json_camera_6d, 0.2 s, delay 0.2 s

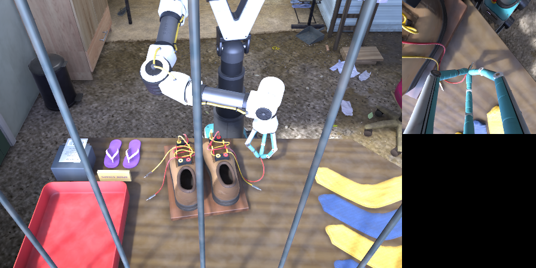R 217 74 1293, 2 69 72, 98 -17 14, 1, tips 0 -9 199, 3 4 199, -7 4 198. Base. Camera 1835, -2 -69 -72
{"arm": {"position": [0.217, 0.074, 1.293], "rotation": [-0.217, -0.703, 0.677, 0.976, -0.170, 0.136], "gripper": 0.001, "thumb": [0.000, -0.009, 0.199], "index": [0.003, 0.004, 0.199], "middle": [-0.007, 0.004, 0.198]}, "base": [0.000, 0.000, 0.000]}

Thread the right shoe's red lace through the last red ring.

{"arm": {"position": [0.216, 0.007, 1.222], "rotation": [-0.473, -0.631, 0.616, 0.881, -0.355, 0.312], "gripper": 0.000, "thumb": [0.000, -0.002, 0.196], "index": [-0.006, -0.003, 0.195], "middle": [-0.001, 0.000, 0.196]}, "base": [0.000, 0.000, 0.000]}
